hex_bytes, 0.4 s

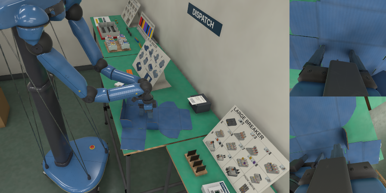R 73 980 1028, 17 98 0, -4 0 -100, 0. L 21 1061 1173, 1 100 0, -10 0 -100, 80. Base. Camera 1076, 2 63 78, 100 -4 0

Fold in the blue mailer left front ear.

7A27D07F78008008009307A07BA75B7FE83B7E0926800800800
